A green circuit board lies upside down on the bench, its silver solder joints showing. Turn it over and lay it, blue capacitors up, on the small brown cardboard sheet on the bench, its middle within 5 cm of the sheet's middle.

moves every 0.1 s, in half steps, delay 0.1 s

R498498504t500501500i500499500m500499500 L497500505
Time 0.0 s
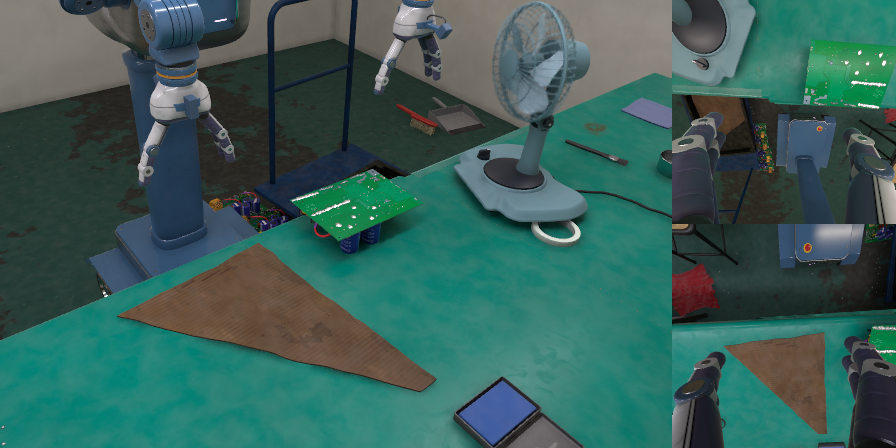C537 R449628458500600500578500563126t500425646i512574647m488574647e405520512 L545614526500600500422500437126t500575645i512426647m488426647e496519587

R502498503502500496500t500512500i500488500m500488500
R510498503505500491500
R517498502512500486500t500510499i500490499m500490499
R525498503515500480500t500507499i500490499m500490499
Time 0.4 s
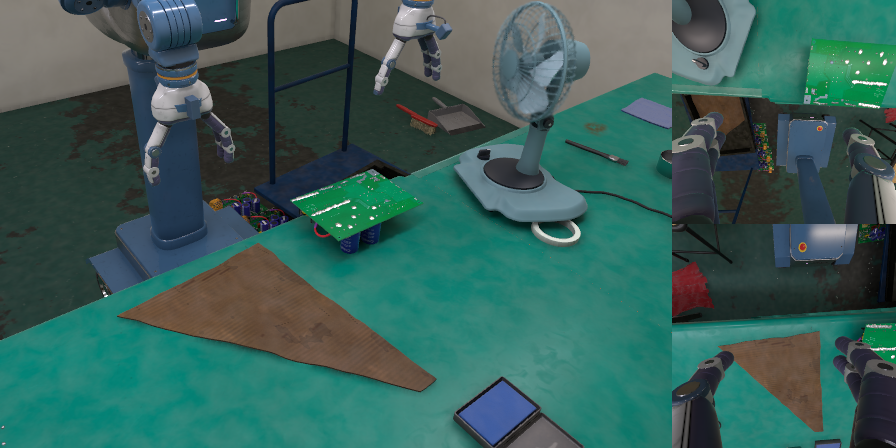C537 R452628458506600505577492563107t500437646i512561647m488561647e404521510 L545614527500600500422500437126t500575645i512426647m488426647e496519587

R531500504518500478500t500506500i500489500m500489500
R535502506520500474500t500506500i500488500m500488500
R538506506522502473500t500506500i500488500m500488500
R539508505522502470500t500507500i500488500m500488500
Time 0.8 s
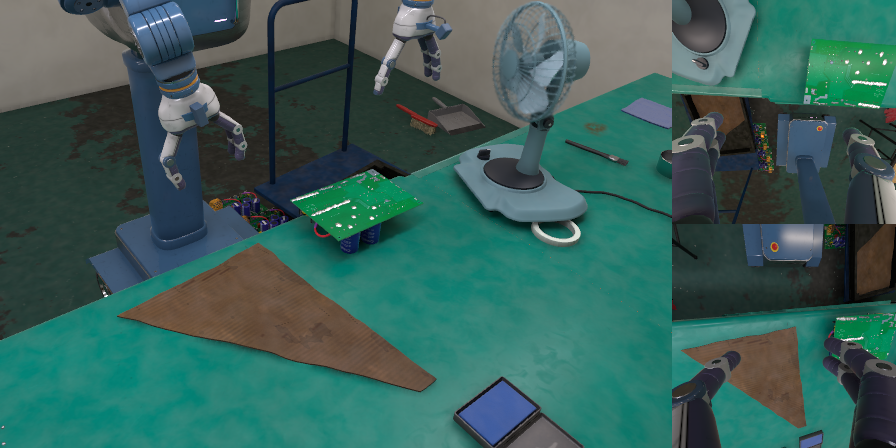C537 R459628459521596517575473561089t500444646i512550647m488550647e403523506 L545614527500600500422500437126t500575645i512426647m488426647e496519587

R541510506522500470500t500508500i500488500m500488500
R538514506520500471500t500509500i500488500m500488500
R538518506523500471500t500509500i500488500m500488500
R538522506522502470500t500509500i500488500m500488500
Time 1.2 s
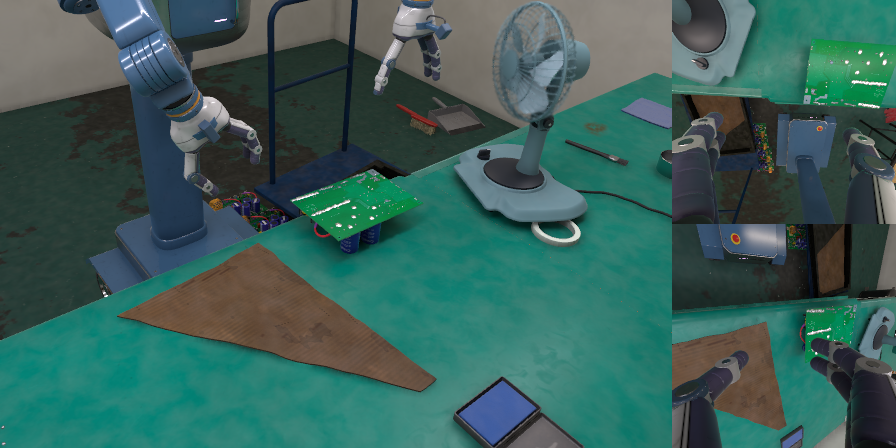C537 R469631460540586532567449554065t500453646i512535647m488535647e403530498 L545614527500600500422500437126t500575645i512426647m488426647e496519587

R539526505522502470500t500509500i500488500m500488500
R539530505520502471500t500511500i500495500m500495500
R539534507520500471500t500512500i500495500m500495500
R537538509520500471500t500512500
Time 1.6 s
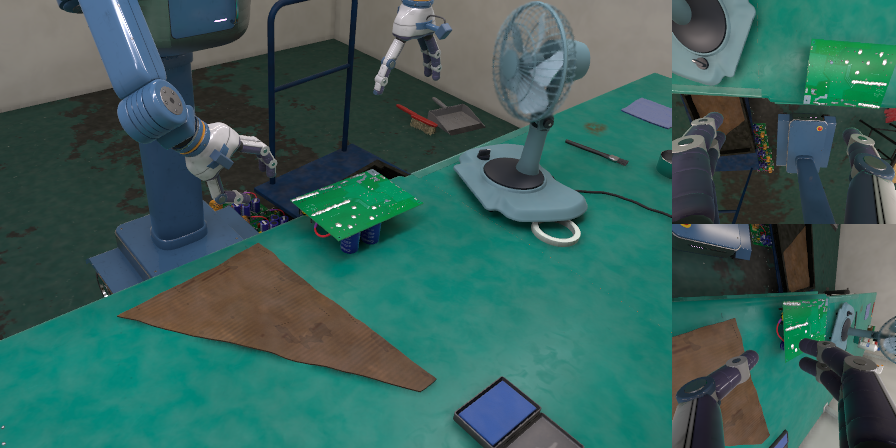C537 R478637460556570544554428544042t500465646i512524647m488524647e406542491 L545614527500600500422500437126t500575645i512426647m488426647e496519587

R537540509523502471500t500503499i500496499m500496499
R537542509523502471500t500513496i500489497m500489497
R536542510520502474500t500505499i500497499m500497499
R533540510517502476500t500513497i500492498m500492498
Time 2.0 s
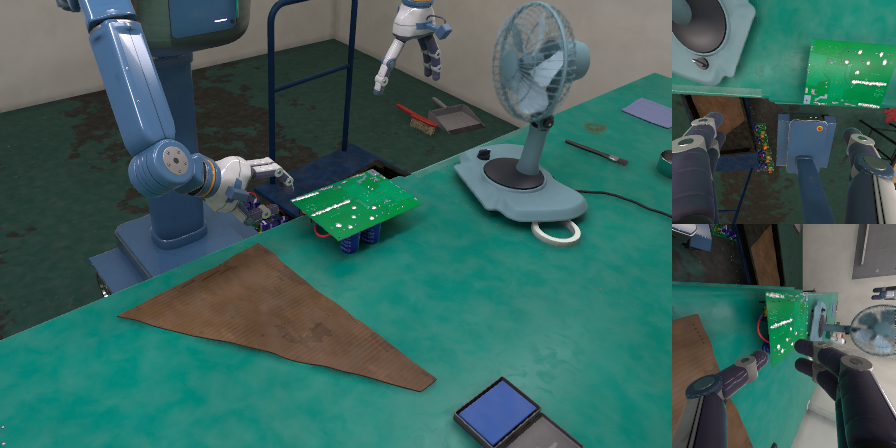C537 R488646461569547555537412529021t500479643i512516645m488516645e413563485 L545614526500600500422500437126t500575645i512426647m488426647e496519587

R525532509515500480500t500498502i500506502m500506502
R516522508510500484500t500497502 L497496502
R506510508505502491500
hold
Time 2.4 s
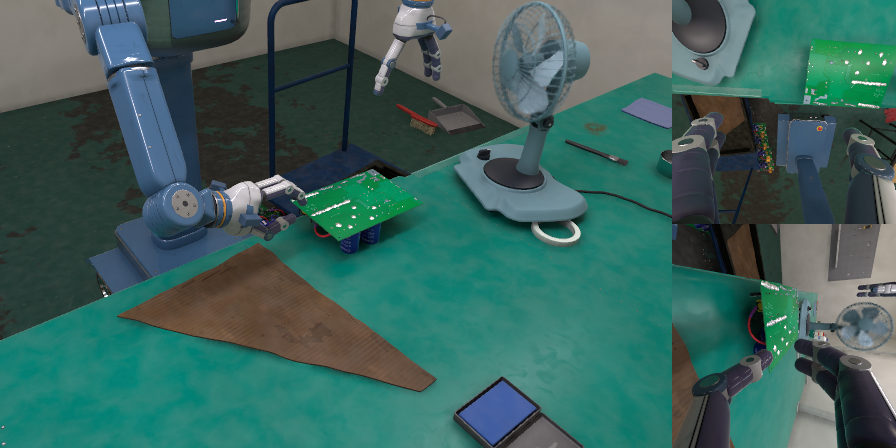C537 R493652462573535558527406522025t500478645i512520646m488520646e416575484 L545614526500600500422500437126t500575645i512426647m488426647e496519587

R498496507i500501500m500501500 L498498504
R497496505
hold
hold
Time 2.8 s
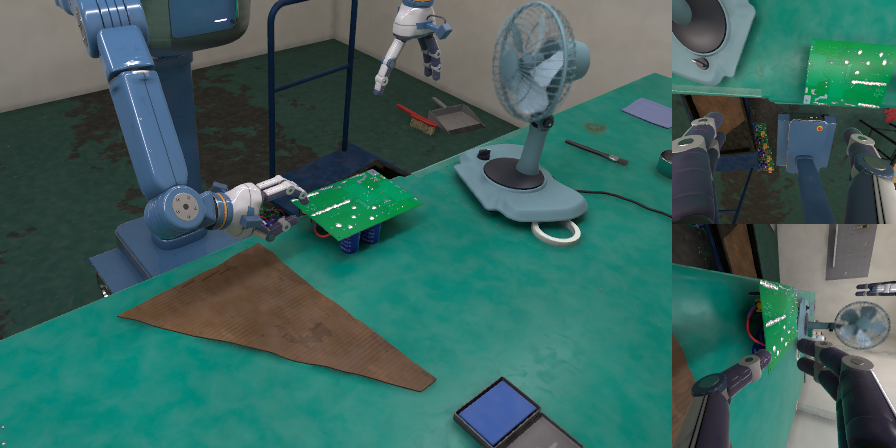C537 R493652462574534558526406521028t500477645i512522647m488522647e417577484 L545614526500600500422500437126t500575645i512426647m488426647e496519587

hold
R494494505
hold
R495496507
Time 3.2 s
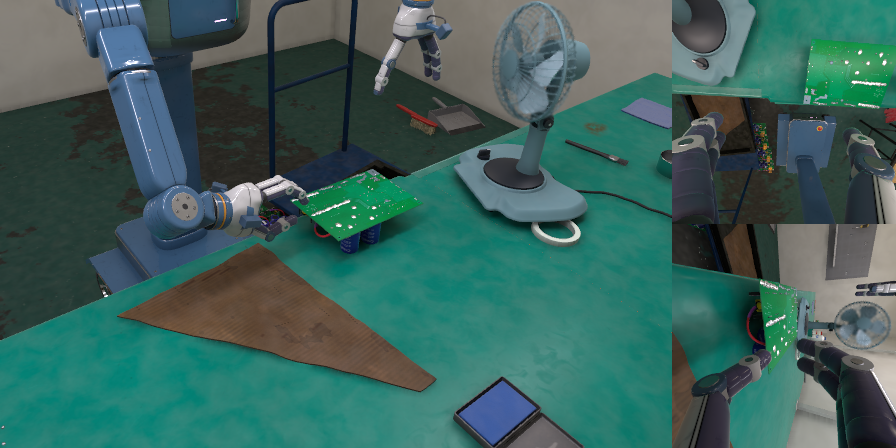C537 R493651462574534558526406521028t500477645i512522647m488522647e416576484 L545614526500600500422500437126t500575645i512426647m488426647e496519587

hold
hold
R497512505
R498530507502500499500
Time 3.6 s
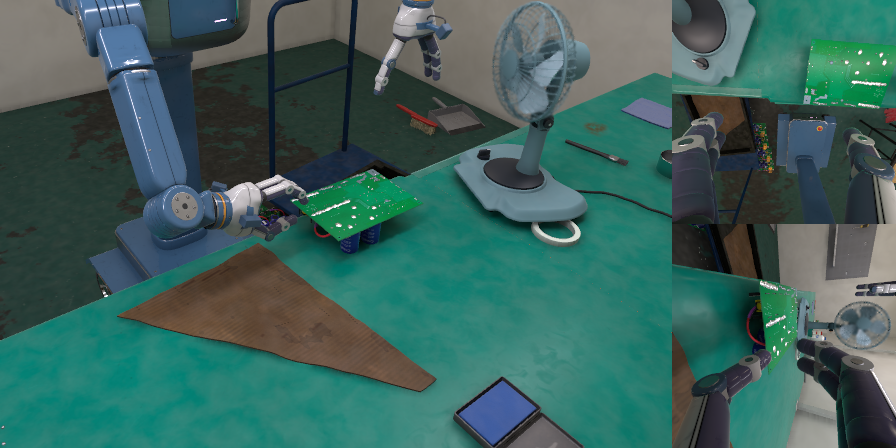C537 R493652462574534558526406521028t500477645i512522647m488522647e416576484 L545614526500600500422500437126t500575645i512426647m488426647e496519587

R501544514503500498500
R507548522503502498500
R519540531505502496500
R529526536503502495500
